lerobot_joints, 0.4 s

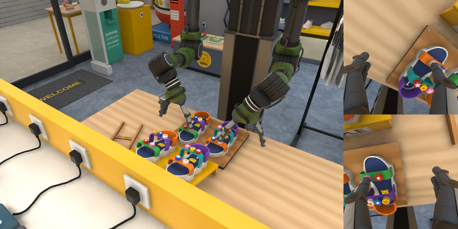R joints -14 -4 110 37 -92 113, 428 -71 77, 1 -1 -100, -6 -100 1, 126, tips 0 -77 145, 12 74 146, -12 74 147. L joints 9 -14 119 37 -90 114, 397 207 77, 0 1 -100, 47 -88 -1, 126, tips 0 76 145, 12 -74 146, -12 -74 146. Torso joints 726. Base. Camera 1102 438 691, -64 -51 -57, -60 80 -3
{"right_j1.pos": -13.5, "right_j2.pos": -3.8, "right_j3.pos": 110.0, "right_j4.pos": 37.2, "right_j5.pos": -92.0, "right_j6.pos": 113.0, "right_grip.pos": 100, "right_thumb_x.pos": 0.0, "right_thumb_y.pos": -76.5, "right_thumb_z.pos": 144.8, "right_index_x.pos": 11.5, "right_index_y.pos": 74.1, "right_index_z.pos": 146.4, "right_middle_x.pos": -11.5, "right_middle_y.pos": 74.2, "right_middle_z.pos": 146.7, "left_j1.pos": 9.2, "left_j2.pos": -13.8, "left_j3.pos": 119.4, "left_j4.pos": 36.8, "left_j5.pos": -90.3, "left_j6.pos": 114.2, "left_grip.pos": 100, "left_thumb_x.pos": 0.0, "left_thumb_y.pos": 75.6, "left_thumb_z.pos": 145.2, "left_index_x.pos": 11.5, "left_index_y.pos": -74.0, "left_index_z.pos": 146.3, "left_middle_x.pos": -11.5, "left_middle_y.pos": -73.8, "left_middle_z.pos": 146.5, "t1.pos": 726.3, "forward.pos": 0.0, "left.pos": 0.0, "turn_left.pos": 0.0}

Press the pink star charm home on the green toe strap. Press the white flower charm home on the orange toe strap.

{"right_j1.pos": -11.9, "right_j2.pos": -0.9, "right_j3.pos": 109.9, "right_j4.pos": 36.4, "right_j5.pos": -100.8, "right_j6.pos": 107.7, "right_grip.pos": 100, "right_thumb_x.pos": 0.0, "right_thumb_y.pos": -73.3, "right_thumb_z.pos": 145.8, "right_index_x.pos": 11.5, "right_index_y.pos": 74.3, "right_index_z.pos": 146.3, "right_middle_x.pos": -11.5, "right_middle_y.pos": 74.2, "right_middle_z.pos": 146.1, "left_j1.pos": 2.5, "left_j2.pos": -13.3, "left_j3.pos": 122.1, "left_j4.pos": 31.3, "left_j5.pos": -90.3, "left_j6.pos": 122.4, "left_grip.pos": 100, "left_thumb_x.pos": 0.0, "left_thumb_y.pos": 74.8, "left_thumb_z.pos": 145.4, "left_index_x.pos": 11.5, "left_index_y.pos": -74.1, "left_index_z.pos": 146.3, "left_middle_x.pos": -11.5, "left_middle_y.pos": -73.8, "left_middle_z.pos": 146.8, "t1.pos": 726.9, "forward.pos": 0.3, "left.pos": 0.0, "turn_left.pos": 0.0}
